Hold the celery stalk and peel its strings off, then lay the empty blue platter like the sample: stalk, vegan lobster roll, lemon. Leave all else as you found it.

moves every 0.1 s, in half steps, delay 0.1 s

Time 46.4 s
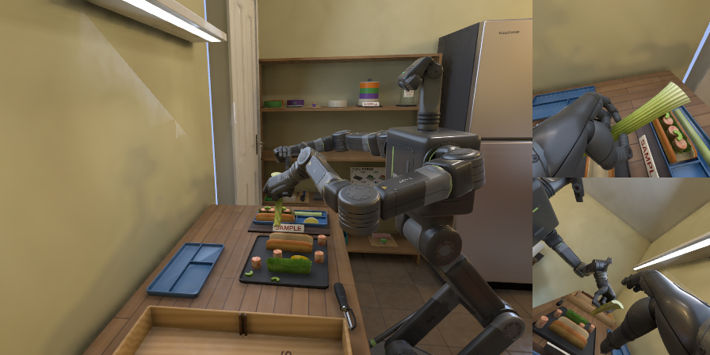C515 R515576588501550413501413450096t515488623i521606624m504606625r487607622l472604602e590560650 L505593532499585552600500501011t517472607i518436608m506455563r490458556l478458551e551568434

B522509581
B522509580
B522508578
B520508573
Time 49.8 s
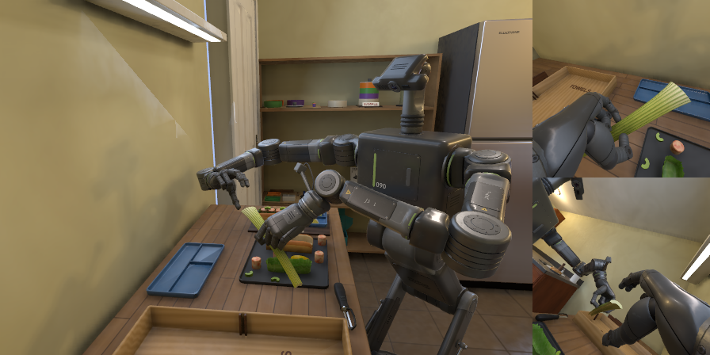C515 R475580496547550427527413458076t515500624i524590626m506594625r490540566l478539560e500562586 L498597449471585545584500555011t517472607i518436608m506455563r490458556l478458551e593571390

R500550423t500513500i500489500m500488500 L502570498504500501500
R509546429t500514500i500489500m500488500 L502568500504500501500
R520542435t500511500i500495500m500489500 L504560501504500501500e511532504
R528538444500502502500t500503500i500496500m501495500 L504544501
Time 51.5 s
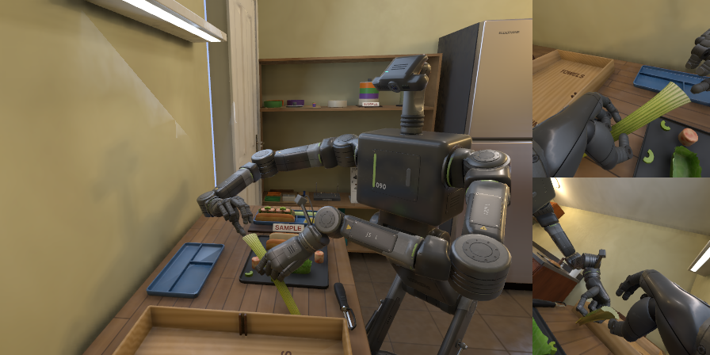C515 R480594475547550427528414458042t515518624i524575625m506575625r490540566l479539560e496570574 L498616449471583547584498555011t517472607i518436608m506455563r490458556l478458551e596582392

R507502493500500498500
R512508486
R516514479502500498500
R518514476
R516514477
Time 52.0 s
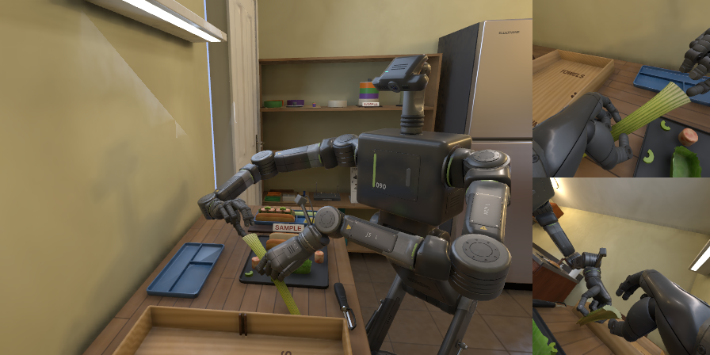C515 R482596472548550428526413458042t515518624i524575625m506575625r490540566l479539560e495571572 L498616449471583547584498555011t517472607i518436608m506455563r490458556l478458551e596581392

R515510481 Lt499496497i501506498r499499499
hold
R506500497
hold
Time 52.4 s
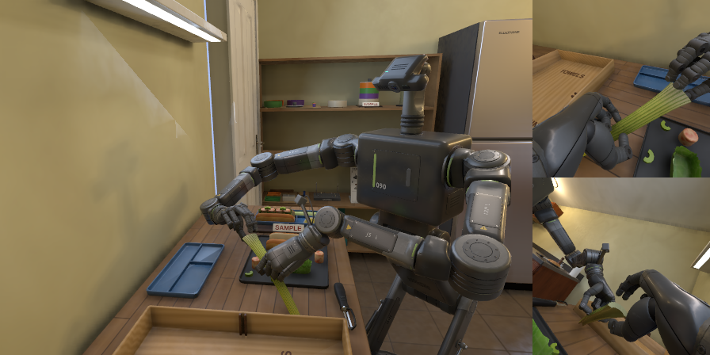C515 R484598469548550428526413457042t515518624i524575625m506575625r490540566l479539560e495572570 L498616449471583547584498555011t517471607i517435609m506455563r490457556l478458551e596581392

hold
Rt500505500i500495500m500496500
hold
Rt500505500i500495500m500496500
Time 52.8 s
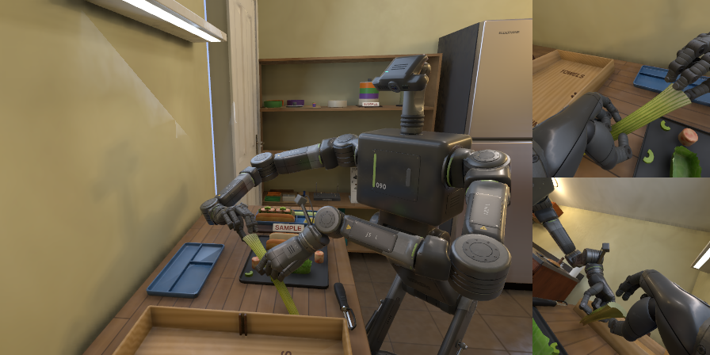C515 R484599469548550428526413457035t515522624i524571625m506572625r490540566l479539560e495572570 L498616449471583547584498555011t517471606i517435609m506455563r490457556l478458551e596581392

Rt500504500i500495500m500496500
Ri500495500m500496500
Rt499503500i500495500m500496500
Rt499503500i500495500m500496500
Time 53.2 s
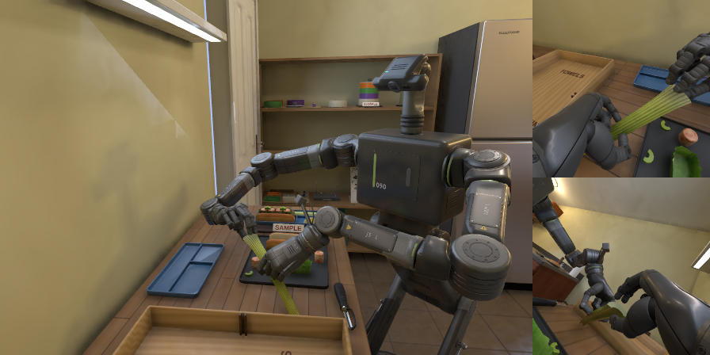C515 R484599469548550428526413457026t515526624i524565625m506568625r490540566l479539560e495572570 L498616449471583547584498555011t517471606i517435609m506455563r490457556l478458551e596581392

Rt500504500i500495500m500496500
Rt500504500i500495500m500496500
Rt500504500i500494500m500496500
Rt500504500i500494500m500496500
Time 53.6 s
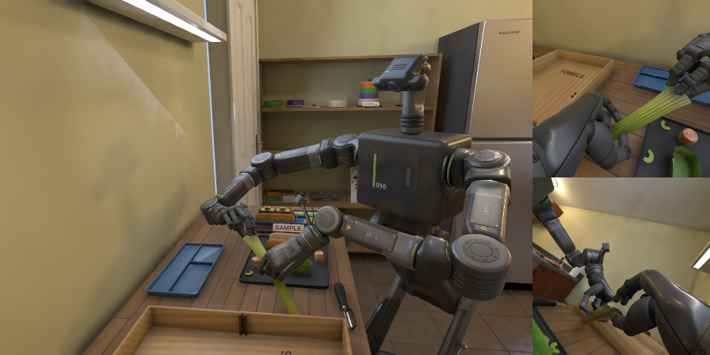C515 R484599469548550428526413457016t515530624i524560626m506563625r490540566l479539560e495572570 L498616449471583547584498555011t517471606i517435609m506455563r490457556l478458551e596581392

Rt500504500i500494499m500496500
Rt500499500i500499499m500496500
Rm500496501
Rm500496501
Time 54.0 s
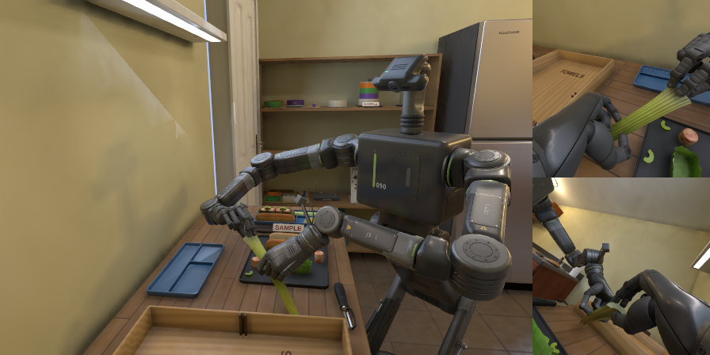C515 R484599469548550428526413457012t515530625i524557625m506558625r490540566l479539560e495572570 L498616449471583547584498555011t517471606i517435609m506455563r490457556l478458551e596581392

Rm500495500
Rt500502500i500501500
Rt501508498i499498499m500497498r500500499l500500499
Rt501515496i499495499m499495497r500500497l501500497
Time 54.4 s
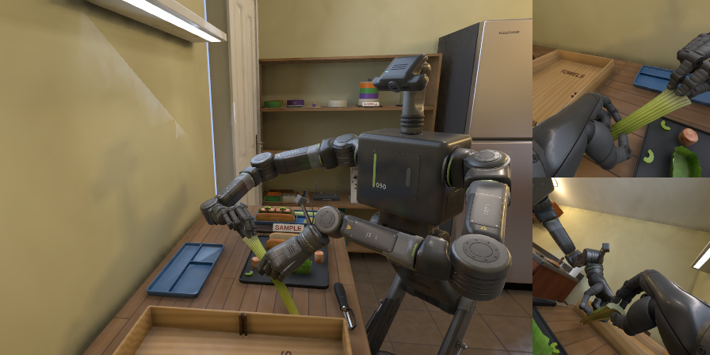C515 R484599469548550428526413457010t515530624i524557625m507555626r490540566l479539560e495572570 L498616449471583547584498555011t517471606i517435609m506455563r490457556l478458551e596581392

Rt502519494i498493497m499493495
Rt501517495m499492496r500500497l501501497
Ri499492497m500491496r500500497
Rl500500498
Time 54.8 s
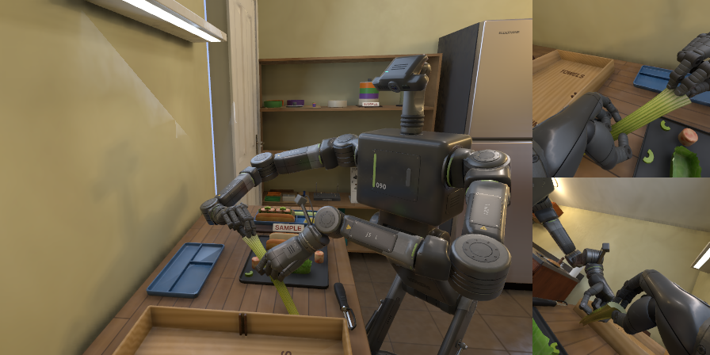C515 R484599469548550428526413457007t515533624i523556625m506555625r490540562l479540556e495572570 L498616449471583547584498555011t517471606i517435609m506455563r490457556l478458551e596581392

Rr500500497l500500498
hold
Rr500501497l500501498 Lt500498499i501506497
Lt500499499i500502499
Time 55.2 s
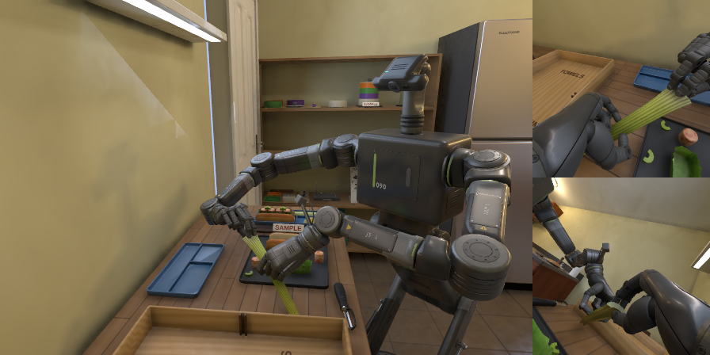C515 R484599469548550428526413457007t515533624i524555625m507555626r490540559l479540553e495572570 L498616449471583547584498555011t517472607i517435609m506455563r490457556l478458551e596581392

Lt500501500i500499500
Rr500501498l500501498 Li500498500
Lt500502500i500497500m500500501r500500501
L502498500t499507501i499493499m500501505r500502504l500501504
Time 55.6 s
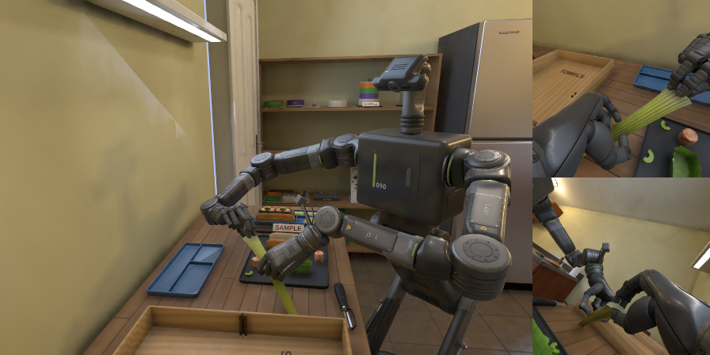C515 R484599469548550428526413457007t515533624i524555625m507555626r490542556l478541551e495572570 L498616449471583547584498555013t517473607i517433609m506455563r490457556l478458551e596581392

Rr499502499 Lt499510501i499489499m500500506r500501504l500501503
Lt499509501m500500506r500502506l501502505
Lt499505500m500500506l501500503
Lt500502499m500501505r500501505l500500503
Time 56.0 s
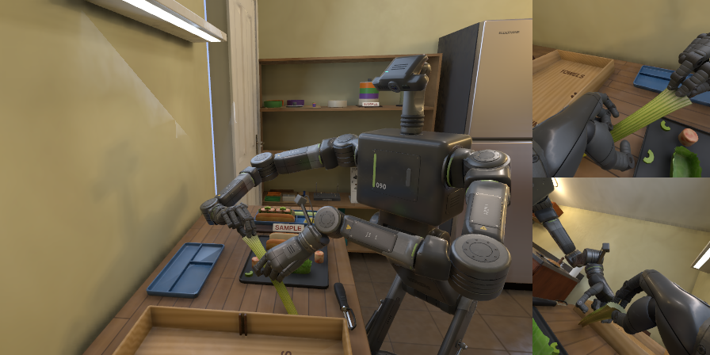C515 R484599469548550428526413457007t515533624i524555625m507555626r490543556l478542551e495572570 L498616449471583547584498555029t515483608i516423608m506456571r490460562l478460556e596581392

L504496499r500500502l500500502
L505490495r500500502
R502498500 L508480490l501500501
R502500500 L513464483r500500501l501500501
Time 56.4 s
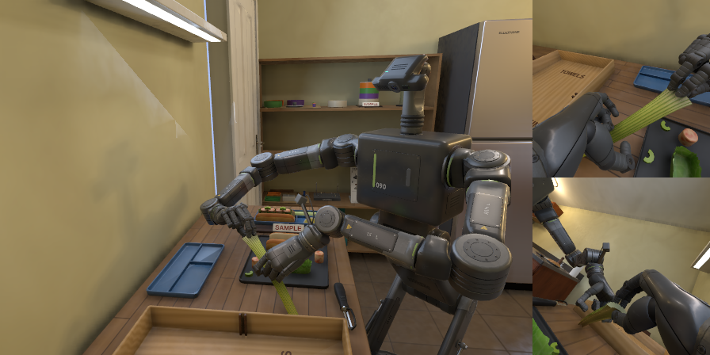C515 R484599469548550428526413457007t515533624i524555625m507555626r490543556l478542551e495572570 L498615449471583547584498555029t516484607i516422608m506457574r490460565l478460558e596581392

R502502500 L516450479
R504504499 L516438477l500501501
R504504499 L515436481e509460482
R502502500 L511448484
